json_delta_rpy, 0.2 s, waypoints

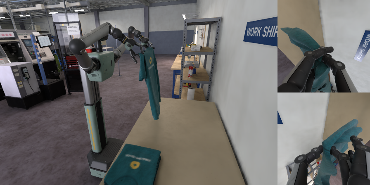R 540 -183 685, 72 27 -64, -60 -22 -77, 0, tips 0 -8 143, 23 78 145, 0 5 144, -23 78 145. L 538 194 683, 72 -26 -64, 61 -21 77, 0, tips 0 -9 139, 23 15 139, 0 -19 153, -23 13 140. Base. Camera 874 -1316 822, -29 89 -36, 95 30 -3

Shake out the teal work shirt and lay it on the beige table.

{"right": {"position": {"x": -1.6, "y": 0.3, "z": 1.0}, "rotation": {"roll": 0.0, "pitch": -0.1, "yaw": 0.0}, "thumb": {"thumb_x": 0.0, "thumb_y": 24.6, "thumb_z": -15.9}, "index": {"index_x": 0.0, "index_y": 0.4, "index_z": 0.2}, "middle": {"middle_x": 0.0, "middle_y": -37.4, "middle_z": -28.9}, "ring": {"ring_x": 0.0, "ring_y": -0.4, "ring_z": 0.4}}, "left": {"position": {"x": -1.7, "y": 0.3, "z": 0.9}, "thumb": {"thumb_x": 0.0, "thumb_y": -15.9, "thumb_z": -12.1}, "index": {"index_x": 0.0, "index_y": -0.4, "index_z": -0.6}, "middle": {"middle_x": 0.0, "middle_y": 37.0, "middle_z": -16.4}, "ring": {"ring_x": 0.0, "ring_y": 1.7, "ring_z": -2.2}}, "base": {"forward": -44.0, "left": -0.6, "turn_left": 0.0}}
